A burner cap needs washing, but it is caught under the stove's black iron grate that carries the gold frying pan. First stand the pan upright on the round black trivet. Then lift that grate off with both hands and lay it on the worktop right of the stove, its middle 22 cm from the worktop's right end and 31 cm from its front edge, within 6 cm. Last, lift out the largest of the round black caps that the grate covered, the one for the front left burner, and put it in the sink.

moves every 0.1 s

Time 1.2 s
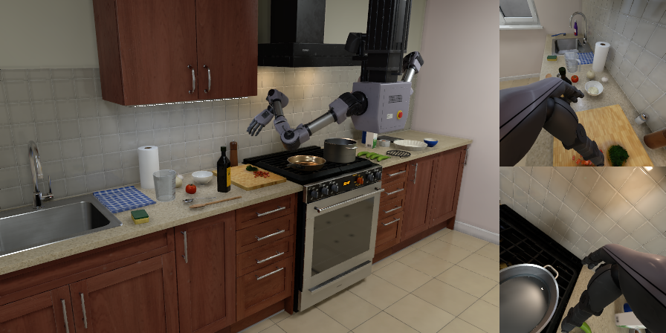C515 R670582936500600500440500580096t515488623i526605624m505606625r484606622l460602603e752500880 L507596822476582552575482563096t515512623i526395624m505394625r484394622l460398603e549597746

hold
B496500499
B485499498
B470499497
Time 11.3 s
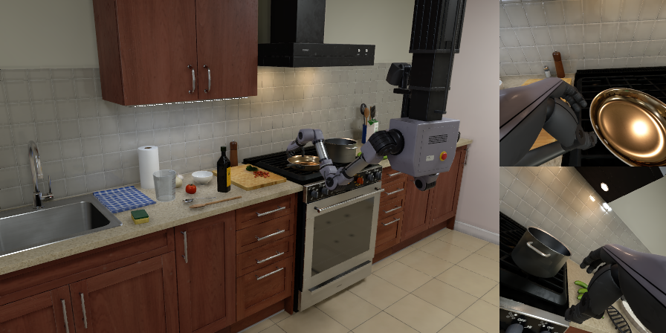C515 R716629875477584548464447576078t515500625i525593625m505593625r485594622l462593608e752669792 L571638834529584546580505440052t515487625i523420626m505420625r486419622l465419610e611655748

L500514499t500499500i500502500m500502500r500502500
L500528498501499500500t500495500i500505500m500504500r500505500l501504500
L500540497500498499500t500491499i500505499m500502499l501505500
L500540498500498499500t500499500i500501500m500501500r500501500l500499500
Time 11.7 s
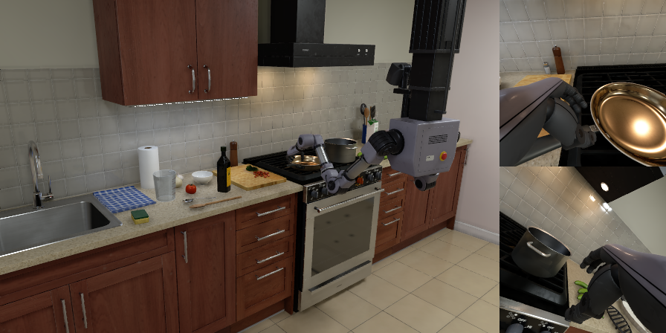C515 R716629875477585548464447576078t515500625i525593625m505593625r485594622l462593608e752669792 L571648834529584546581504441044t515483624i523424625m505423625r487423622l465422610e614659744

L500534500t500499500i500501500m500501500r500501500l500501500
L500526500t500490499i500506500m500504500l500501500
L500513500t500499500i500501500m500501500l500499500
Lt500502500l500501500
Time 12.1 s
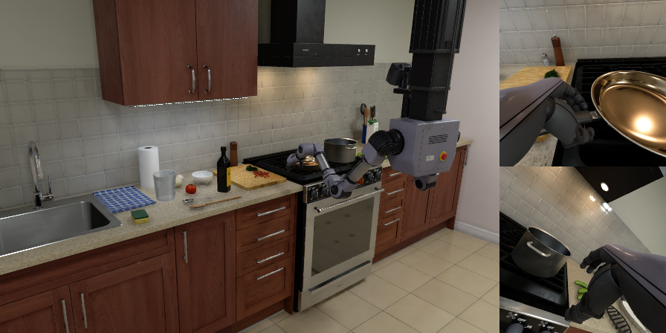C515 R716629875477585548464447576078t515500625i525593625m505593625r485594622l462593608e752669792 L571659834529584547581504442035t515476624i523428625m505425625r487424622l465422610e617663740

Lm500499500
hold
Lt500499500i500502500m500501500r500502500l500499500
Lt500495500i500505500m500505500r500505500l501502500
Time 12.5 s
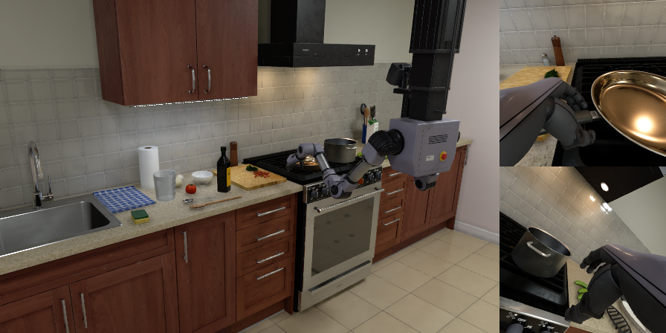C515 R716629875477585548464447576078t515500625i525593625m505593625r485594622l462593608e752669792 L571659834529584546581504442041t515481624i523426625m505425625r487425622l466423610e617663740

Ll501503500
Lt500496500i500505500m500505500r500505500
Lt500496500i500505500m500505500r500505500l501503500
Li500505500r500505500l501503500
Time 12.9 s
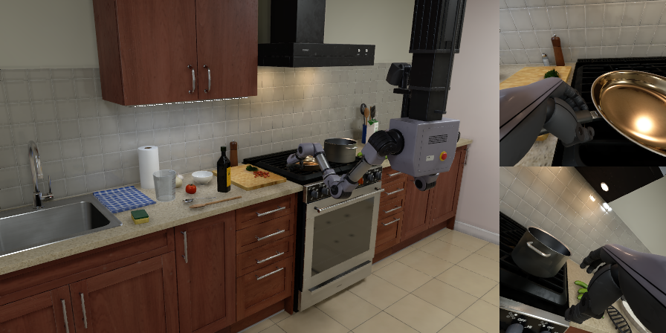C515 R716629875477585548464447576078t515500625i525593625m505593625r485594622l462593608e752669792 L571659834529584547581504442029t515476624i522432625m505431625r487431622l466427610e617663740

Lt500496500i499505500m500504500r500505500l501503500
Lt500496500i499505500m500505500r500505500l501504500
Lt500496500i499505500r500505500l501504500
Lt500496500i499506500m500505500r500505500l501505500
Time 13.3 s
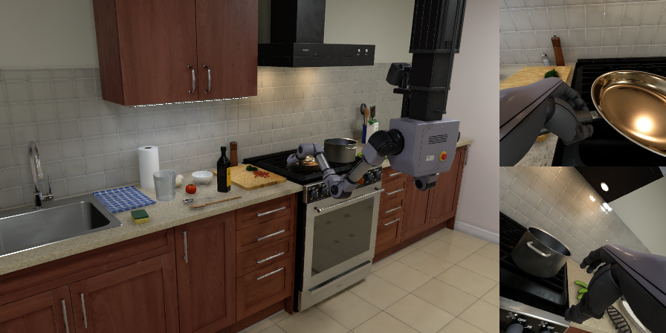C515 R716629875477584548464447576078t515500625i525593625m505593625r485594622l462593608e752669792 L571659834529584547581504442019t515471624i522438626m505437625r488438622l467431610e617663740

Lt500496500i500501500m500505500r500505500l501506500
Lt500496500m500505500r500505500l501506500
Lt500501500m500505500r500505500l501506500
Lm500505500r500505500l501506500
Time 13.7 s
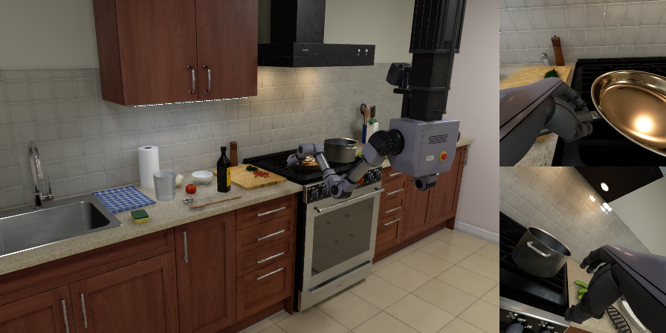C515 R716629875477585548464447576078t515500625i525593625m505593625r485594622l462593608e752669792 L571659834529584547581504442014t515469624i522438626m505443625r488444622l469439610e617663740

Lm500505500r500506500l501507500
Lm500505500l501507499
Lt500498500i500502500m500500499r500502500
Lt501484495i499510497m500502498l501503500
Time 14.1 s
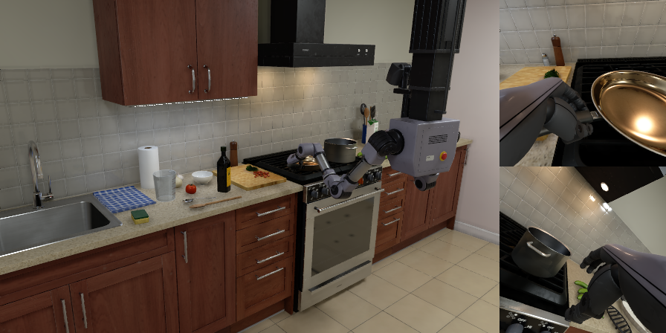C515 R716629875477585548464447576078t515500625i525593625m505593625r485594622l462593608e752669792 L571659834529584547581504442012t515470624i522439626m505447625r489448622l470446609e617663740

Lt503471489i499517494m500506497
Lt504469487i499518493m500507497
L500498500t504472488i498519492
L500493500t504472487i498522491m500503498r500501500l500501500
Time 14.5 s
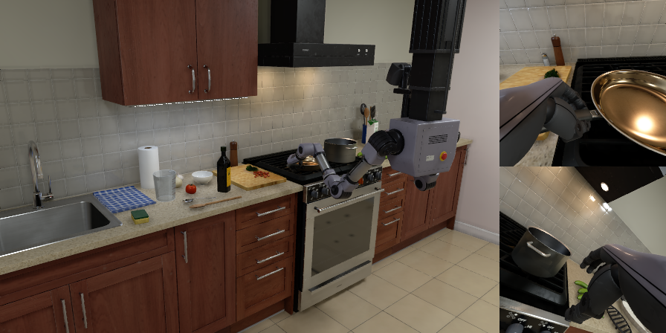C515 R716629875477585548464447576078t515500625i525593625m505593625r485594622l462593608e752669792 L571659834529584546581504442002t514463623i522439626m505453622r489448622l471447610e617663740

L500485501501500500500t505471486i498524490m500503499
L499474501
L500464502
L501455504
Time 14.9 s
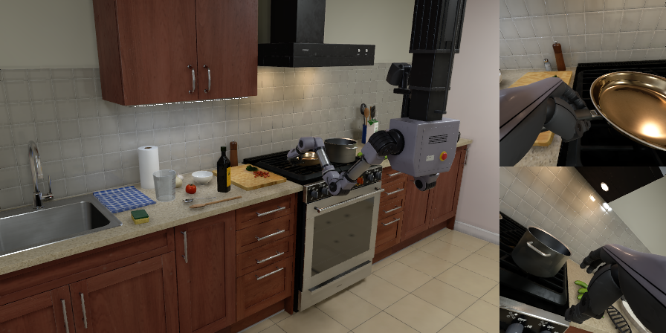C515 R716629875477585548464447576078t515500625i525593625m505593625r485594622l462593608e752669792 L571650834528584546581504442001t515463622i522438626m505454622r489449622l471448610e615660744

L504452506
L507452511
L510454515
L514456519
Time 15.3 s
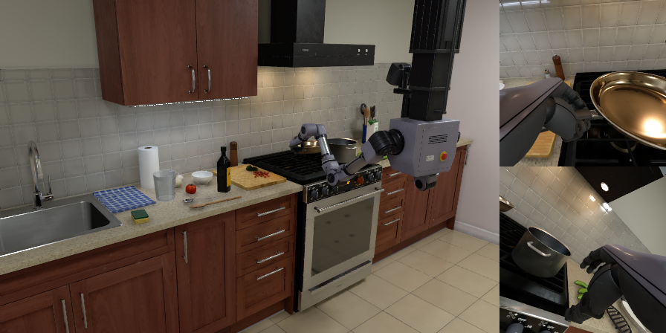C515 R716629875477585548464447576078t515500625i525593625m505593625r485594622l462593608e752669792 L574630838528585546581504442001t515462622i522438626m505454622r489449622l471448610e615651756

L516459522
L518461525
L518464526
L517467524
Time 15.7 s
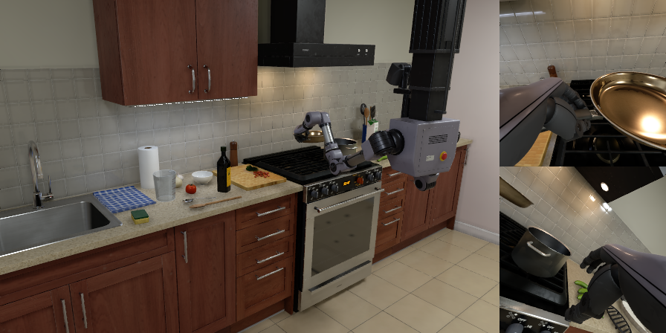C515 R716629875477584548464447576078t515500625i525593625m505593625r485594622l462593608e752669792 L582615848528585545581504442001t515462622i522438626m505454622r489449622l471448610e621639770

L515472520503500499500
L509482512t505472487i498525489
L503492505503499499500
hold
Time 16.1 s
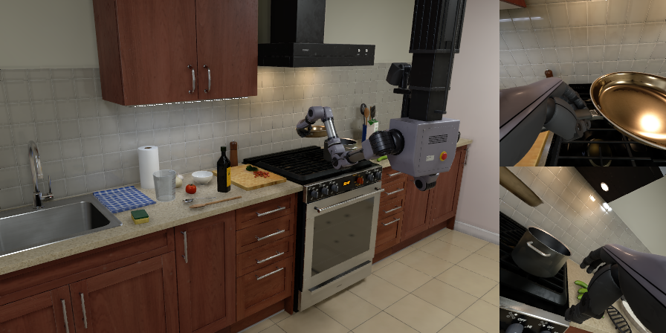C515 R716630875477585548464447576078t515500625i525593625m505593625r485594622l462593608e752669792 L585609852528584546582505443001t515462622i522438626m505454622r489449622l471448610e625633776

L500498500503500499500
hold
L499498500
B501499499
B504495494
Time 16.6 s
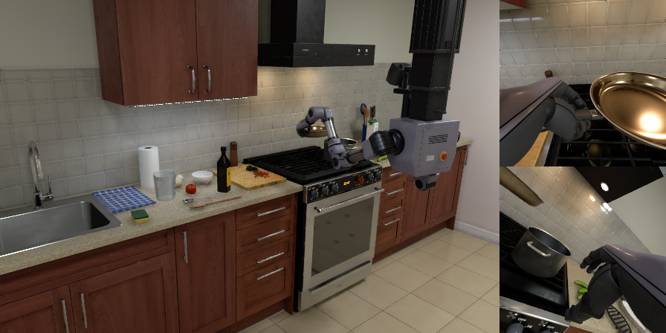C515 R716630875477585548464447576078t515500625i525593625m505593625r485594622l462593608e752669792 L585609852528584547582505442001t515462623i522438626m505454622r489449622l471448610e625633776

B509487483
R501499502 B516477470
B523467457
Lt504473488i498526488 B529458446
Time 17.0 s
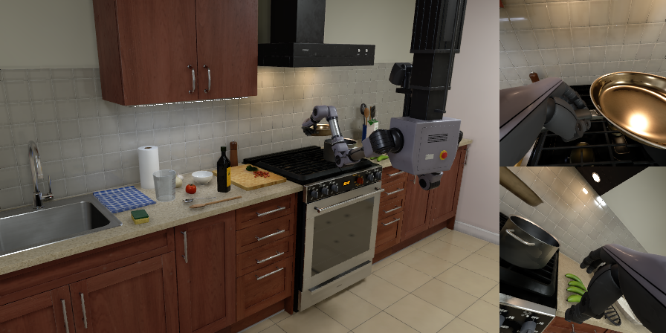C515 R729630881480585550469447579078t515500625i525593625m505593625r485594622l462593608e763669797 L597610865530584545578505438001t515462622i522438626m505454622r489449622l471448610e634633791

B533452439
B536446432
B537443428
B538441426
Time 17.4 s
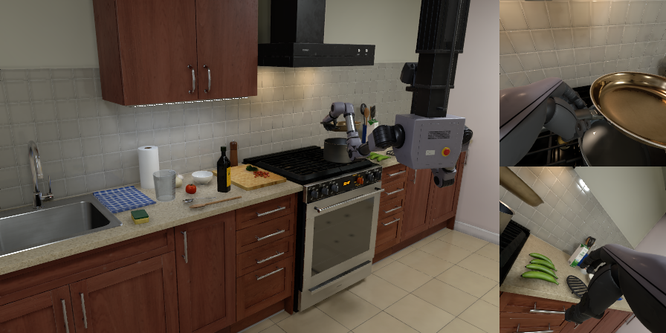C515 R777629897490584553485446583078t515500625i525593625m505593625r485594622l462593608e791669807 L644609909539584538564505423001t515462623i522439626m505454622r489449622l471448610e663633824

B538441425
B536444429
B534447433
B530454442
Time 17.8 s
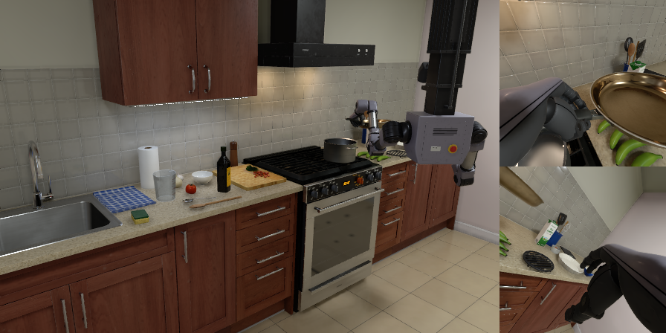C515 R828629901501584554502446584078t515500625i525593625m505593625r485594622l462593608e822669811 L701609940546584529547505412001t515462623i522439626m505454622r489449622l471448610e701633854

B525462451
B521471461
L498498499502500498500 B515480473
B507490487
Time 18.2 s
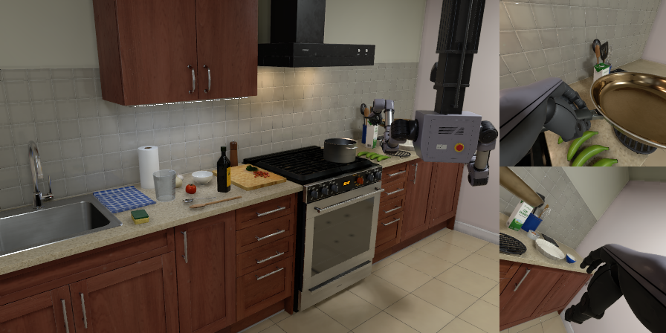C515 R857629900508584553512446584078t515500625i525593625m505593625r485594622l462593608e840669810 L735609953549584523536505407001t515462623i522439626m505454622r489449622l471448610e725633867

hold
hold
hold
hold
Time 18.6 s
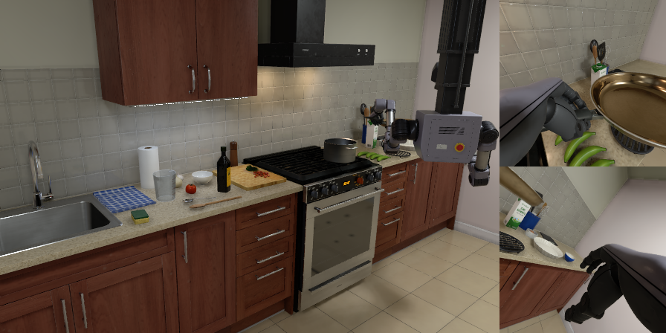C515 R857630899508585553513447584078t515500625i525593625m505593625r485594622l462593608e841669810 L736609953549584523535505407001t515462623i522439626m505454622r489449622l471448610e726634867

L501498501
hold
hold
L505512506502500499500
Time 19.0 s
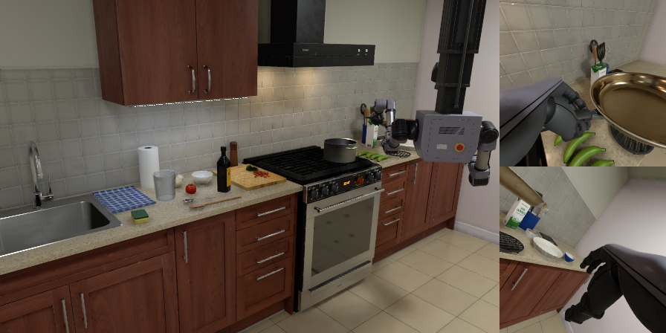C515 R858629899508585553513447584078t515500625i525593625m505593625r485594622l462593608e841669810 L736610953549584524535506407001t515462623i522439626m505454622r489449622l471448610e726634868

L512528512503501499500
L517542516503502499500
L519546518504502499500
L520550519504501500500
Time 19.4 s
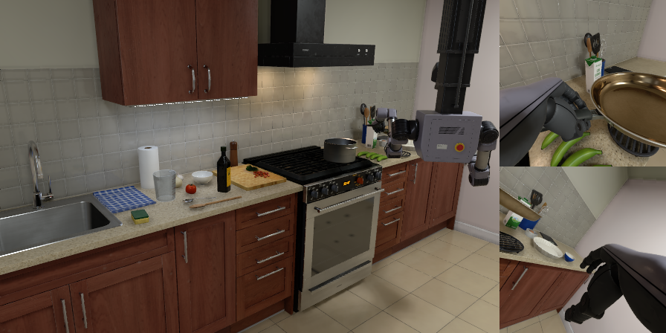C515 R858630899508585553513447584078t515500625i525593625m505593625r485594622l462593608e841669810 L743627960549584525533509406000t515462623i522439626m505454622r489449622l471448610e729640863

L520552518504501500500
L517553515504501499500t505474489i498526488
L513554513503501499500
L508551509
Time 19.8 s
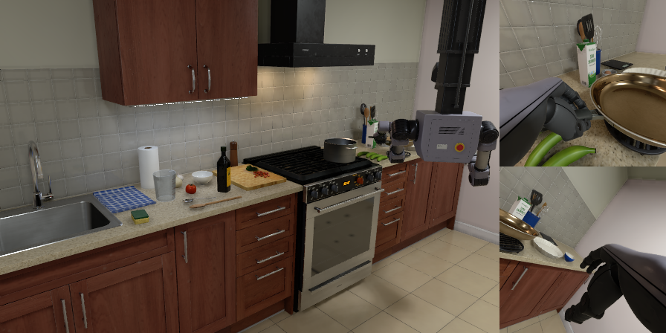C515 R858630899508585553513447584078t515500625i525593625m505593625r485594622l462593608e841669810 L749647965547584526531512406000t515462623i522439626m505454622r489449622l471448610e732647857

L504543505
L501533502502500498500
L500524501
L500510501
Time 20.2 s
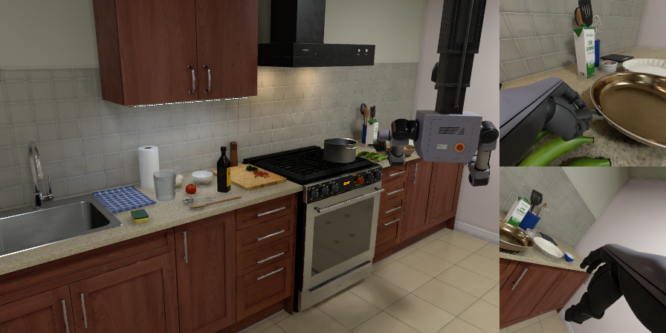C515 R858630899508585553513447584078t515500625i525593625m505593625r485594622l462593608e841669810 L750663966547584527531513406000t515462623i522439626m505454622r489449622l471448610e731651853

hold
hold
hold
L500501500500500500500t502487495i499514495m500501499
Lt500501500i500501500m500501500
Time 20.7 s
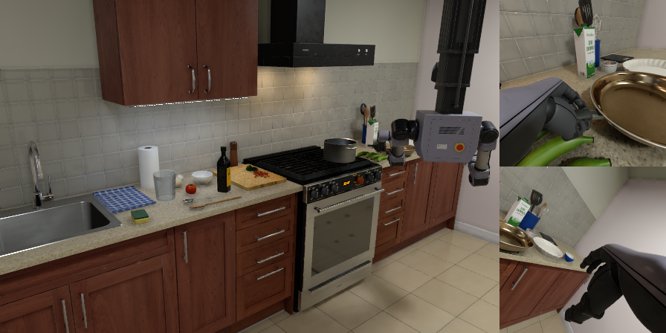C515 R858630899508585553513447584078t515500625i525593625m505593625r485594622l462593608e841669810 L750663967547584527531513406001t515462623i522439626m505454622r489449622l471448610e731651853

Li500499500m500499500r500499500l500499500
hold
Lt500499500i500499500m500498500r500498500l500498500
Lt500500499m500498501r500498500l500498500
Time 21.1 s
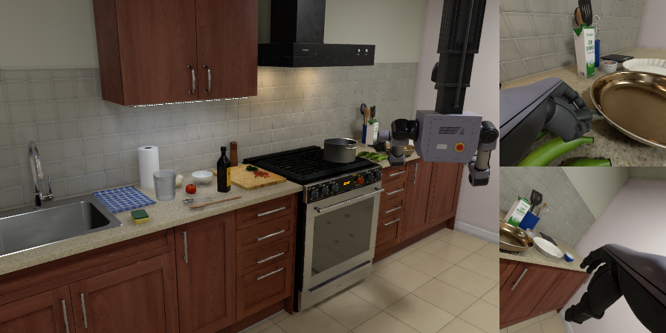C515 R858629899508585553513447584078t515500625i525593625m505593625r485594622l462593608e841669810 L750663967547584527531513406005t515465623i522437626m505453622r489448622l471446610e732651853

L500500500t500504500i500496500m500494501r499494500l499495500
Lt500510501i501492499m500487502r499489500l498490500
Lt500514501i501490499m500482502r499486500l497487500
Lt500509501i501495499m500483502
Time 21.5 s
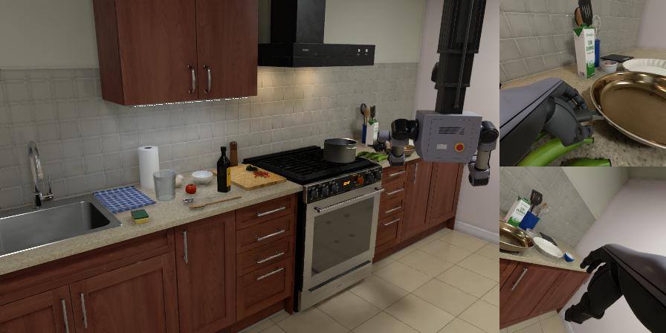C515 R858629899508585553513447584078t515500625i525593625m505593625r485594622l462593608e841669810 L750663967547584527531513406027t515476624i523428625m505438624r488435622l468435610e731651853

Lt500504500i500499500r499492500l498492500
Li500502500m500495501l499495500
R498499505500499500500 L500496500t500501500i500499500m500496500r500495500l499495500
R493498513499498499500 L500487500t500505500i500495500m500493500r499493500l499494500
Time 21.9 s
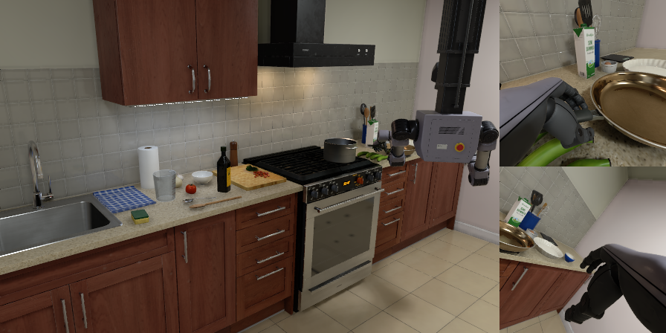C515 R857629900508585553512447584078t515500625i525593625m505593625r485594622l462593608e841669811 L750662967547584527531513406034t515478624i523428625m505429625r487428622l467428610e731651853

R487496524498496498500 L500476501t500508500i501492500m500491500r499491500l498491500
R482493532497494497500 L499467501t500511500i501490500m500489500r499490500l498491500
R479492539496492497500 L499459502500499502500t500511500i501489500m500489500r499489500l498492500
R477491543496491497500 L499455504501499504500t500512500i501489500m500489500r499489500l499493500
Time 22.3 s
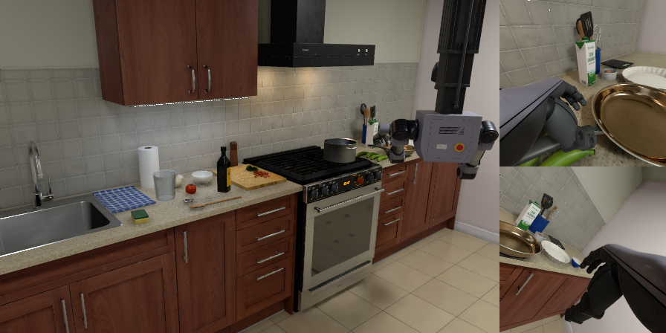C515 R850627914506587549502451587078t515500625i525593625m505593625r485594622l462593608e830663825 L750648967545585528531514406059t515490624i524416625m505416625r486416622l464417610e733647856

R476491546496491497500 L498451507502498508500t500511500i501489500m500489500r499489500l498489498
R475491546497491496500 L496453509502498512500
R475492546497491496500 L496458511503498514500
R475492547497491497500 L496464512503497515500
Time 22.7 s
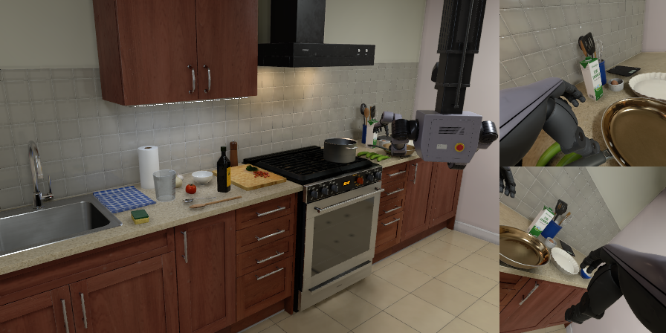C515 R840624933505589545488456589078t515500625i525593625m505593625r485594622l462593608e821652839 L748630971530590532531523408077t515499624i525407625m505407625r485407622l462407608e736636863

R476491546496492497500 L496471512504497516500
R476491546496491496500 L496475512504497516500
R478492542497492497500 L495480512504497515500
R481494537498493498500 L496484510503497513500
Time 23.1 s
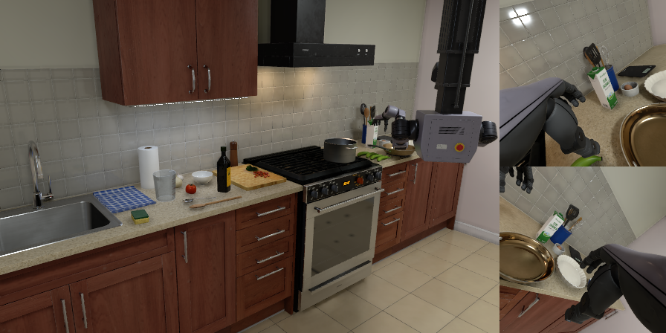C515 R831621949504591541477461589078t515500625i525593625m505593625r485594622l462593608e817637850 L746621976511592537529533410077t515499624i525407625m505407625r485407622l462407608e740627867

R486496526499495498500 L498489507502498509500
R494498512
R500500502
hold
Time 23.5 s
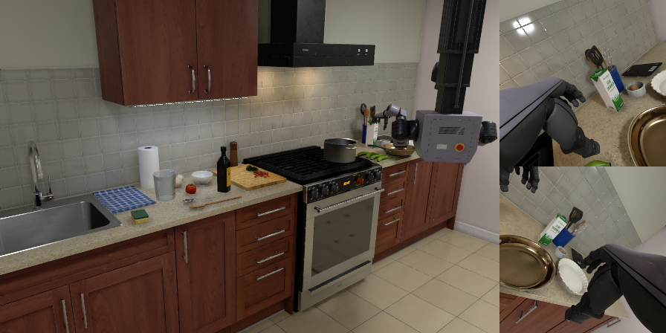C515 R827619956504592540472463589078t515500625i525593625m505593625r485594622l462593608e816631854 L745619978503592539528537411077t515499624i525407625m505407625r485407622l462407608e740624868

R501500500
B499501500
B497504500
L499500500 B495509500
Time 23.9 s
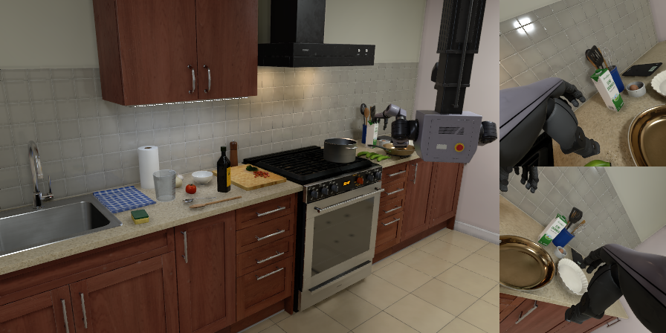C515 R827619955504592540472463588078t515500625i525593625m505593625r485594622l462593608e816631853 L745619977504592539528537411077t515499624i525407625m505407625r485407622l462407608e740624867

B492514500
B489519500
B486523500
B483528500
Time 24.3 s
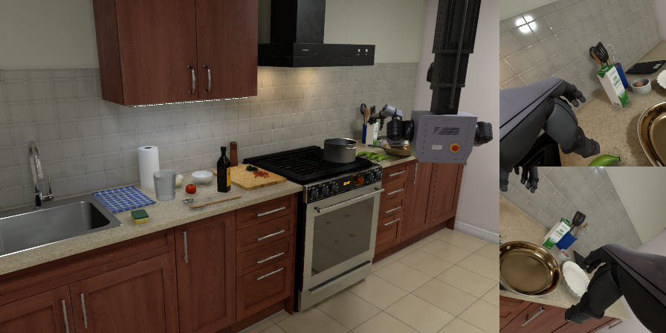C515 R820619952504592540472463588078t515500625i525593625m505593625r485594622l462593608e808631850 L737619975503592539528537411077t515499624i525407625m505407625r485407622l462407608e732624864

B481532500
B478537500
B476540500
B474544500
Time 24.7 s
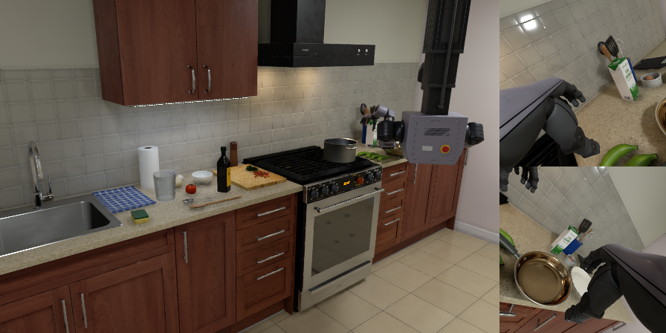C515 R802619945504592540472463588078t515500625i525593625m505593625r485594622l462593608e793631844 L719619967503592539528537411077t515499624i525407625m505407625r485407622l462407608e717624858

B471548500
B469551500
B467555500
B466558500
